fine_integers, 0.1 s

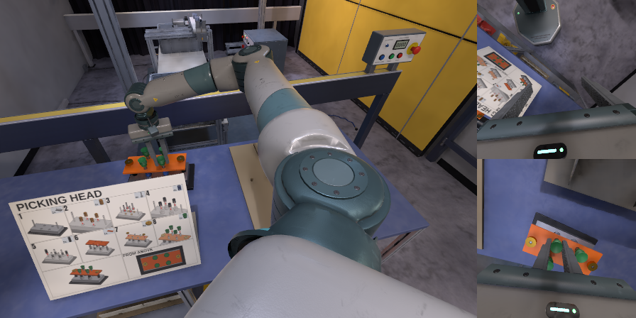R 615 -455 136, 0 0 -100, 66 75 0, 27. L 498 155 367, 0 0 -100, 0 100 0, 128. Base. Head -62 45. Camera 94 -74 721, 33 -63 -70, -89 -46 0
61523,-45524,13592,11048,29395,10,2694,49835,15466,36654,1,-31397,-23,12800,0,0,0,-10888,7785

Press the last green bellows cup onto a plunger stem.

61480,-45560,13070,11043,29387,19,47,49834,15467,36652,0,-31409,-5,12800,1,1,3,-10880,7785
